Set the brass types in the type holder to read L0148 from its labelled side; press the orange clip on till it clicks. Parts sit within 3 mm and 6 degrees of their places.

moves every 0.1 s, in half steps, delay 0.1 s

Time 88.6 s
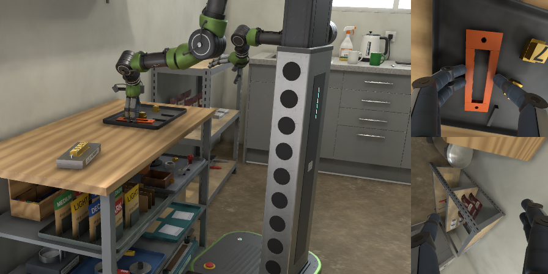C517 R524573758447564556418446483126t500425646i512574647m488574647e614520682 L431609673500600499515501599043t500531645i512471647m488471646e502529617

L499444484500494500500
L496446466498486500500
L490460438498476500500
L484476409496464500500
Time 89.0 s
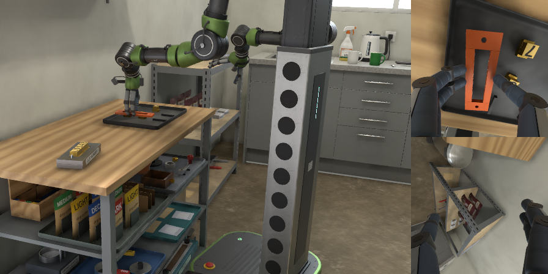C517 R524573758447564556418446483126t500425646i512574647m488574647e614519682 L430600671500600499512501599043t500531645i512471647m488471647e505530616

L479488381496454500500
L473494363494444500500
L473496353494440500500
L473496349494438498500
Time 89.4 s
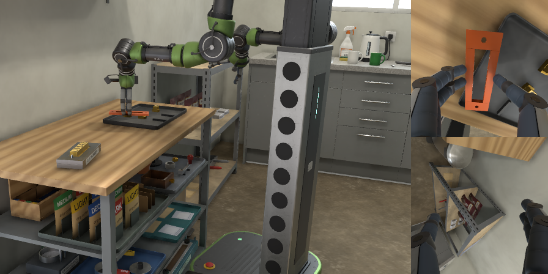C517 R524573758447564556418446483126t500425646i512574647m488574647e614519682 L427597653500600497487503599043t500531645i512471647m488471647e511530612

L472496347494438498500
L472496347494438498500
L472496345494440498500
L470496346494440496500
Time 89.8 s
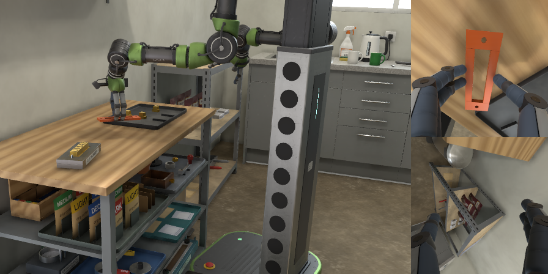C517 R524573758447564556418446483126t500425646i512574647m488574647e614519682 L422597627503600495453506588043t500531645i512471647m488471647e514531610

L470498346494438496500
L470498346494438496500
L470498346494438496500
L468496346496438496500
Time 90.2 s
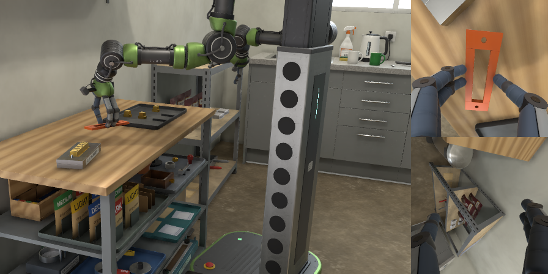C517 R524573758447564556418446483126t500425646i512574647m488574647e614519682 L417596601508600494425509565043t500531645i512471647m488471647e510530609

L470496348496438494500
L470494348496440494500
L473498357496444494500
L476502375498450496500
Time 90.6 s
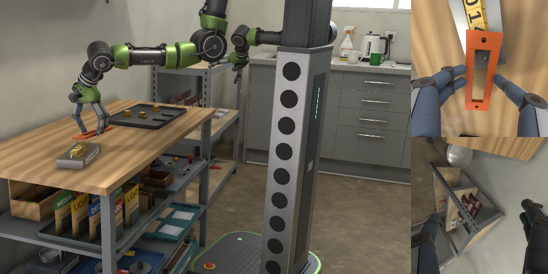C517 R524573758447564556418446483126t500425646i512574647m488574647e614519682 L412596575513599496407513534043t500531645i512471647m488471647e501529604

L482506403498462496500
L488506435498474498500
L494504462498484500500
L499502482
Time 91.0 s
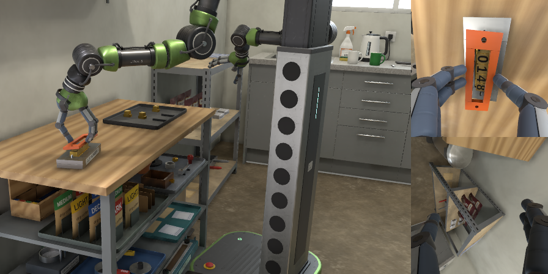C517 R524572758447564556418446483126t500425646i512574647m488574647e614519682 L408597557516599499402516510043t500531645i512471647m488471647e492526597

hold
hold
hold
hold
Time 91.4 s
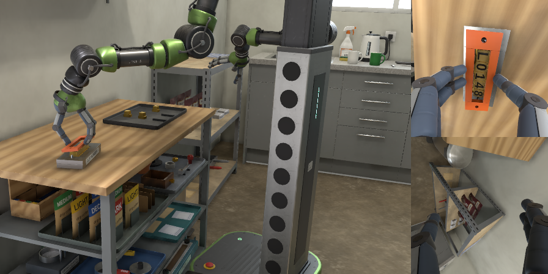C517 R524573758447564556418446483126t500425646i512574647m488574647e614519682 L408598555515599499401515507043t500531645i512471647m488471647e491526596

hold
L502498502
L502498504
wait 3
L500502502502500500500
L500506502506502500500
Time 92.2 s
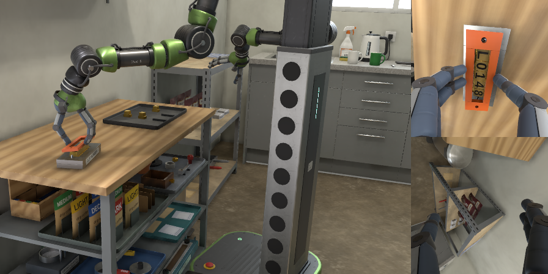C517 R524573758447564556418446483126t500425646i512574647m488574647e614519682 L408598555515599499401515507043t500531645i512471647m488471647e491526596

L500508502
L502508502
L502506502
L504504502
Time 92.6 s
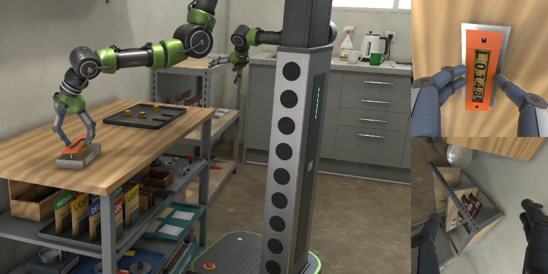C517 R524572758447564556418446483126t500425646i512574647m488574647e614519682 L407599556516599502402515508043t500531645i512471647m488471647e490526595

hold
L506500502500500502500
L508500501501500508500
L508502501501500514500
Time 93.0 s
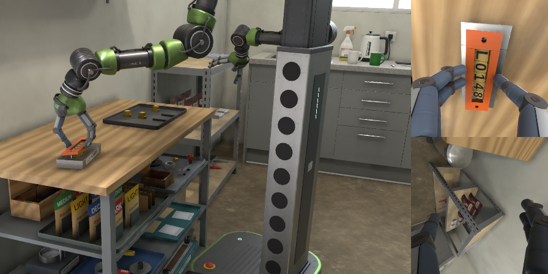C517 R524573758447564556417446483126t500425646i512574647m488574647e614519682 L408600556515599502402515508043t500531645i512471647m488471647e490526595

L508504501501498520500
L506504500501500522500
L506504502501500518500
L504506502501500512500
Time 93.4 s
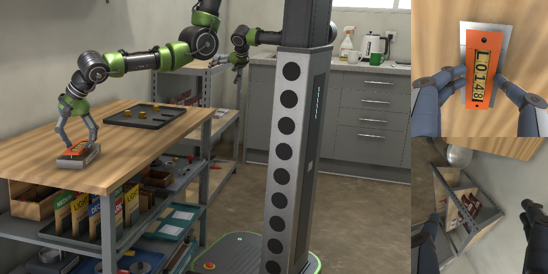C517 R524573758447564556417446483126t500425646i512574647m488574647e614519682 L408601556506600502400506508042t500531645i512471647m488472647e495527597

L502508502
L500510500t500494499i500506499m500506499
Lt500499500i500503500m500500501
hold
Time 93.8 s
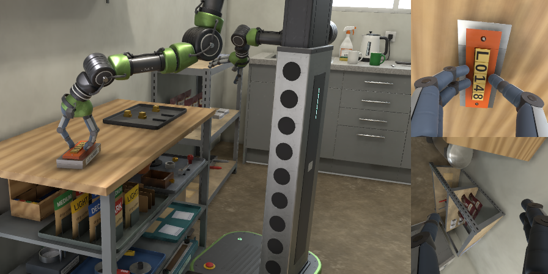C517 R524573758447564556418446483126t500425646i512574647m488574647e614519682 L408601556500600503400500508028t500523644i512475646m488480645e497528598

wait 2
Lt500503501i500501500m500495501
Lt500508502i500495501m500489502
Lt500512502i500491501m500486502
Lt500513502i500490501m500486502
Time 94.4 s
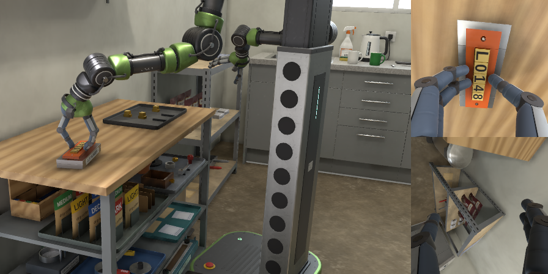C517 R524573758447563556418446483126t500425646i512574647m488574647e614519682 L408601556500600502400500508029t500523644i512475646m488479645e497528598

L504510500i500490501m500485502
Lt500503500i500495500m500483503
Li500499500m500482503
L508506501i500501500m500480503
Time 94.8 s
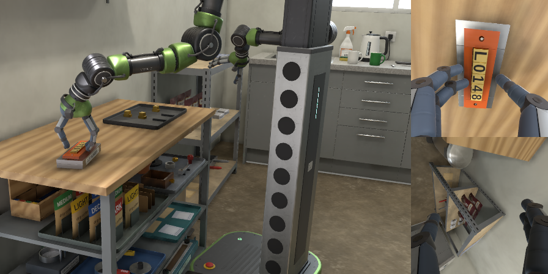C517 R524573758447564556418446483126t500425646i512574647m488574647e614519682 L408601556500600503400500508048t500535646i512465647m488476644e497528598

L508502503498500500500m500479503
L506496506
L500486506496500500500m500503500
L501488508496500498500m500509500
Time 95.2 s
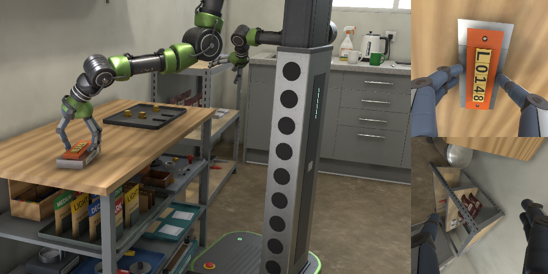C517 R524572758447563556418446483126t500425646i512574647m488574647e614520682 L409602556501600502400500508058t500536646i512466647m488456647e498528598

L502492508m500509500
L502496506498500500500
L502498502m500503499
hold
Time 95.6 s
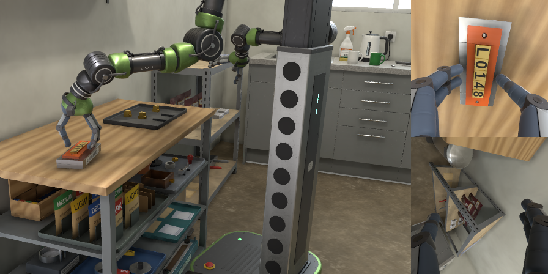C517 R524572758447564556418446483126t500425646i512574647m488574647e614519682 L408600557501600500400501508054t500536646i512466647m488464647e498528599

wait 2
Lt500496500i500504500m500504500
Lt500495500i500505500m500505500
Lt500495500i500505500
Lt500495500i500505500m500505500
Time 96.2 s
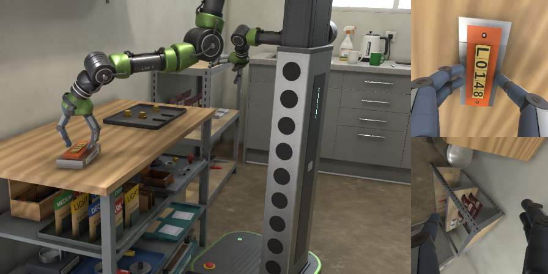C517 R524572758447564556418446483126t500425646i512574647m488574647e614519682 L409601557501600500400501508047t500533646i512468647m488469646e498528599

Lt500495500i500505500m500505500
Lt500497499i500503499m500502500
Lt500493498i500505498m500504499
Lt500498500i500502500m500501500
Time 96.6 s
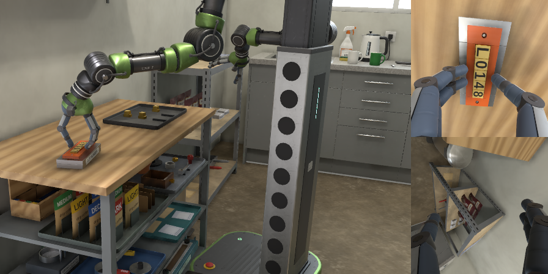C517 R524572758447564556418446483126t500425646i512574647m488574647e614519682 L408601557501600500400501508037t500527645i512474647m488474646e498528599

Lt500495499i500504499m500504499
L502502502t500502501i500499501m500500501
L502506502
L502512500
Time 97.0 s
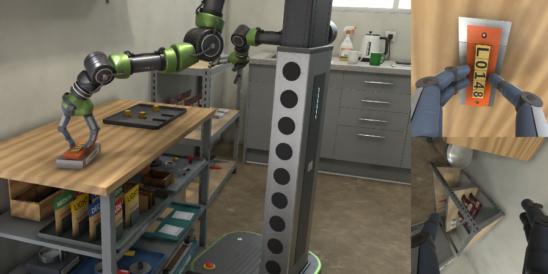C517 R524572758447564556418446483126t500425646i512574647m488574647e614519682 L409601557501600500400501508031t500524645i512476646m488476646e498528599

L500514500
L502518500
L502524500t500502501
L502528500t500503501
